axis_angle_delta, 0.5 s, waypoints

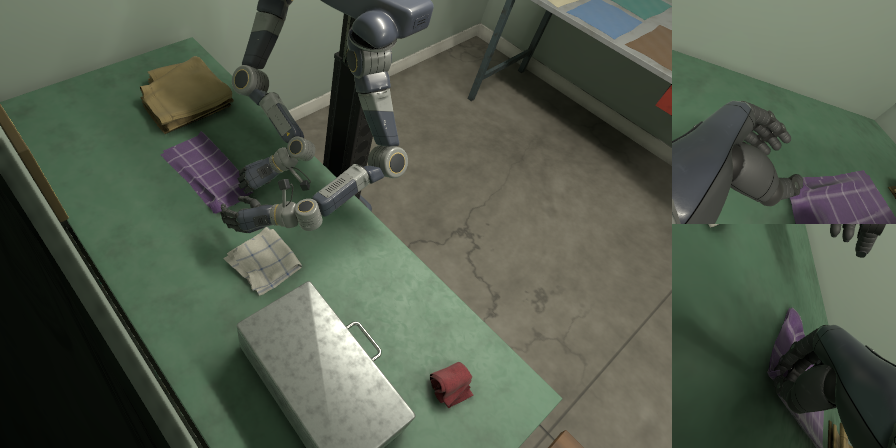R 410 91 816, 9 -53 -84, 100 4 8, 0, tips 16 47 121, 21 60 125, 4 52 122, -13 53 122, -27 55 110. L 531 194 922, 3 -93 -37, -100 -3 0, 40, tips 15 -19 124, 21 -75 125, 4 -74 126, -13 -74 122, -28 -77 109. Base. Camera 946 981 2041, -44 -40 -80, -76 64 10

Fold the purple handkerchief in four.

right position: 0.5 -0.8 3.0; rotation: 0.95 0.27 -0.18 5.5; thumb: 0.1 0.7 -0.3; index: 0.0 -1.2 -0.4; middle: 0.0 0.0 0.1; ring: 0.0 -0.1 0.0; little: 0.0 -0.1 0.0
left position: 0.0 0.0 0.0; gripper: 4.0; thumb: 0.0 0.0 0.0; index: 0.0 0.1 0.0; middle: 0.0 0.0 0.0; ring: 0.0 0.0 0.0; little: 0.0 0.0 0.0
base: 0.0 0.0 0.0
